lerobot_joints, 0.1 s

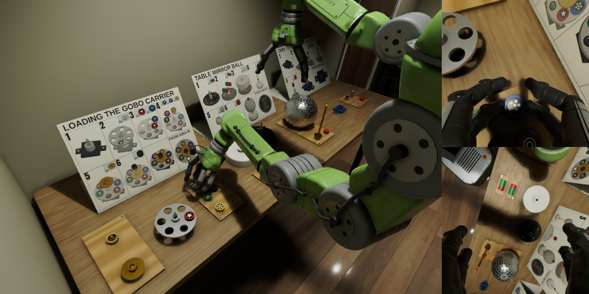R joints -22 69 34 10 122 147 98, 649 38 369, 0 2 -100, 70 71 1, 126, tips 18 -74 147, 18 74 147, -18 74 147, -18 -74 147. L joints 3 13 41 36 112 106 -35, 582 369 41, 0 57 -82, 100 0 0, 23, tips 18 20 146, 18 -19 146, -18 -22 146, -18 22 146. Torso joints 789. Base. Camera -61 517 699, 74 -29 -61, -35 -94 2
{"right_j1.pos": -22.2, "right_j2.pos": 69.3, "right_j3.pos": 33.5, "right_j4.pos": 9.9, "right_j5.pos": 121.9, "right_j6.pos": 146.7, "right_j7.pos": 97.9, "right_grip.pos": 100, "right_thumb_x.pos": 18.4, "right_thumb_y.pos": -73.8, "right_thumb_z.pos": 146.7, "right_index_x.pos": 18.4, "right_index_y.pos": 73.7, "right_index_z.pos": 146.7, "right_middle_x.pos": -18.4, "right_middle_y.pos": 73.7, "right_middle_z.pos": 146.7, "right_ring_x.pos": -18.4, "right_ring_y.pos": -73.6, "right_ring_z.pos": 146.7, "left_j1.pos": 3.1, "left_j2.pos": 12.8, "left_j3.pos": 40.6, "left_j4.pos": 35.8, "left_j5.pos": 112.0, "left_j6.pos": 105.6, "left_j7.pos": -35.4, "left_grip.pos": 18, "left_thumb_x.pos": 18.4, "left_thumb_y.pos": 19.5, "left_thumb_z.pos": 146.0, "left_index_x.pos": 18.4, "left_index_y.pos": -19.2, "left_index_z.pos": 145.7, "left_middle_x.pos": -18.4, "left_middle_y.pos": -22.4, "left_middle_z.pos": 146.3, "left_ring_x.pos": -18.4, "left_ring_y.pos": 21.8, "left_ring_z.pos": 146.5, "t1.pos": 789.2, "forward.pos": 0.0, "left.pos": 0.0, "turn_left.pos": 0.0}

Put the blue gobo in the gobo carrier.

{"right_j1.pos": -22.2, "right_j2.pos": 69.0, "right_j3.pos": 34.0, "right_j4.pos": 9.7, "right_j5.pos": 121.7, "right_j6.pos": 146.8, "right_j7.pos": 97.8, "right_grip.pos": 100, "right_thumb_x.pos": 18.4, "right_thumb_y.pos": -73.8, "right_thumb_z.pos": 146.7, "right_index_x.pos": 18.4, "right_index_y.pos": 73.6, "right_index_z.pos": 146.7, "right_middle_x.pos": -18.4, "right_middle_y.pos": 73.6, "right_middle_z.pos": 146.7, "right_ring_x.pos": -18.4, "right_ring_y.pos": -73.6, "right_ring_z.pos": 146.7, "left_j1.pos": 4.5, "left_j2.pos": 6.0, "left_j3.pos": 47.3, "left_j4.pos": 40.2, "left_j5.pos": 111.5, "left_j6.pos": 107.4, "left_j7.pos": -41.9, "left_grip.pos": 21, "left_thumb_x.pos": 18.4, "left_thumb_y.pos": 21.3, "left_thumb_z.pos": 145.9, "left_index_x.pos": 18.4, "left_index_y.pos": -20.8, "left_index_z.pos": 146.3, "left_middle_x.pos": -18.4, "left_middle_y.pos": -21.2, "left_middle_z.pos": 146.1, "left_ring_x.pos": -18.4, "left_ring_y.pos": 20.8, "left_ring_z.pos": 146.3, "t1.pos": 789.2, "forward.pos": 0.0, "left.pos": 0.0, "turn_left.pos": 0.0}
